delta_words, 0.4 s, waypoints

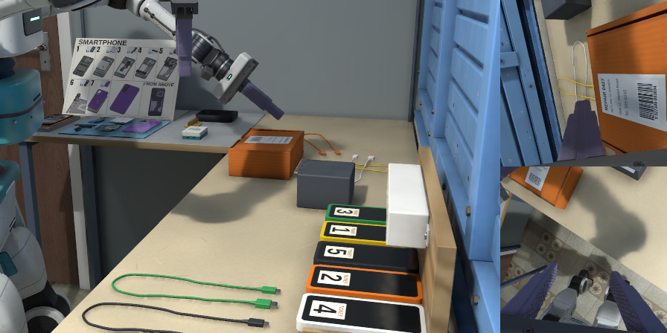R -129 132 1199, -5 94 34, 15 35 -93, 80. L 72 304 1516, 77 61 -18, -59 79 14, 0. Base. Camera 441, 0 28 96, 100 0 0

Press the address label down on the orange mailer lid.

R right 0 L left 72 up 52 away 17 tipaway 0 open 57 B500500500
